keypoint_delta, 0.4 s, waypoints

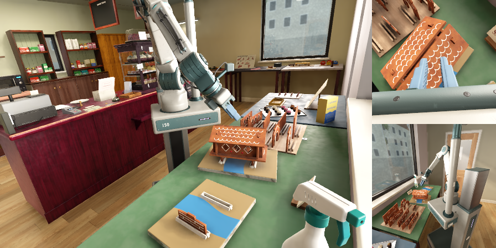R 147 228 669, 57 80 18, 30 0 -95, 20. Base. Camera 431, -3 34 94, 100 10 0

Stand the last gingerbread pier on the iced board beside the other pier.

R594546591449502546480503564 B500500500
